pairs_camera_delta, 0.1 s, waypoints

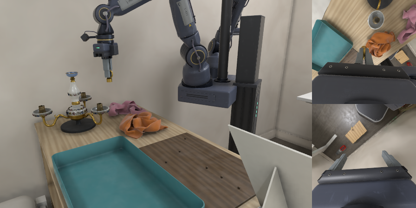R 537 -413 1587, 2 96 29, -100 1 4, 110. L -192 -120 899, 2 95 30, 33 -29 90, 6. Base. Camera 430, -2 -96 -29

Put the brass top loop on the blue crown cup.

R: position x=+0 y=+0 z=+0 rotation rx=-0.1 ry=-0.1 rz=-0.1 | L: position x=-91 y=-47 z=+59 rotation rx=-0.7 ry=-13.0 rz=-3.9 grip=-6 | base forward=+0 left=+0 turn_left=+0.0
